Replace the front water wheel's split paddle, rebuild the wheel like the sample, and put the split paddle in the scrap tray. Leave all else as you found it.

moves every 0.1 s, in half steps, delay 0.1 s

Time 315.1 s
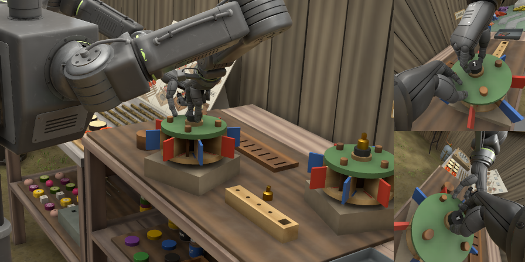C521 R505636629501600500472500596017t512519604i512559605m506537555r492534550l482534545e532556545 L497640642501591458400500498009t513476604i513445605m505463563r492466556l482467550e407573682

R503498499502582501500 Li500500501
R503500499503600499500
R500500500503622499500m500501499r499501499l500501499e489518563 Lt501499500
R497498501503638499500e468496595 Lt500499500
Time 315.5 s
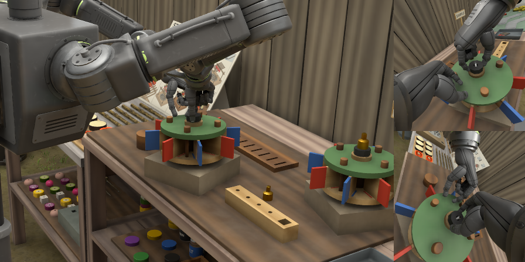C521 R505636629500600499520501598017t512519604i512559605m506537554r492535548l482534544e533559546 L497640642501591458400500498009t512477604i513447606m505463563r492466556l482467550e407573682

R497500501501640498500e439464617 Li499498500
R498498499501606498500e438456596
R499498497499560497500 Li499497500
R499498497
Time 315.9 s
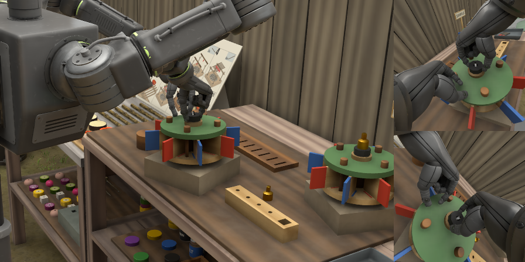C521 R505636629500600501583500556017t512518604i512558605m506538553r491535547l482535543e525555562 L497640642501591458400500498008t512476604i513447605m505463563r492466556l482467550e407573682

hold
R499498497500502500500
hold
hold
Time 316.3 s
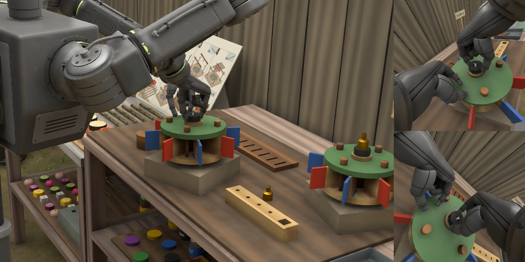C521 R505636629500600500588500547017t512518604i512558605m506538553r491535547l482535543e523554565 L497640642501591458400500498008t512476604i513446605m505463563r492466556l482467550e407573682

Rt503518495i503482495r500501500e494492503 Li499497500
R499496497t501508499i501492499
Rt500499500i500501500r500499500
R498496499500492500500r500499500e498492496
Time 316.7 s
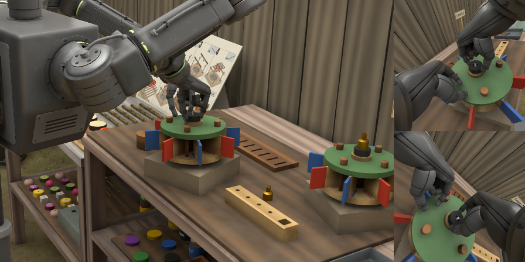C521 R505636629500600500588499547018t512518604i512559606m506538553r491536547l482535543e522553565 L497640642501591458400500498008t512475604i513446605m505463563r492466556l482467550e407573682

R500498500500452500500t500498500i500501500e514494467
R501500498500408500500t500498500i500501500 Lt500501500
R500500496500374500500t500496500i500504500
R500500493500364500500t500494500i500507500m500499504r500499502l501498502e557540397 Li500498501
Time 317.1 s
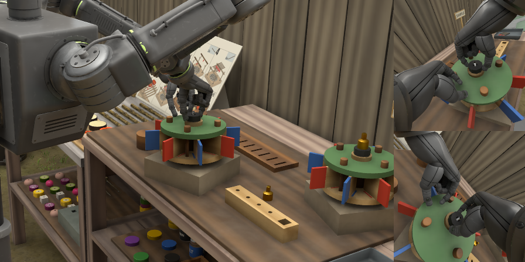C521 R505636629500600500568500573022t512515605i512562606m506538553r491535547l482535543e524552561 L497640642501591458400500498008t512475604i513445605m505463563r492466556l482467550e407573682

R500498496500374500500m500500505r500499505l500499504e548546412
R501500498502388501500t501499500i501503500m500500506
R501500498502400501500i501500500m499500505l500500502e507502472
R500498500502406501500m499499504r500500502l500500501e511522485
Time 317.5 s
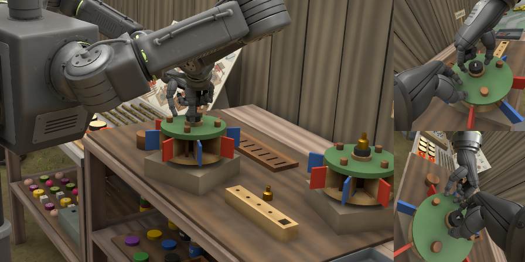C521 R505637629500600499501501600029t512511605i512568606m506537558r491534552l482533546e532557546 L497640642501591458400500498009t513476604i513446605m505463563r492466556l482467550e407573682

R501496503503412502500l500500501
R501498503503412502500m500500502r500500502
R501500498502400501500l501500501
R499500497500382500500r500500502l501500501e514598531
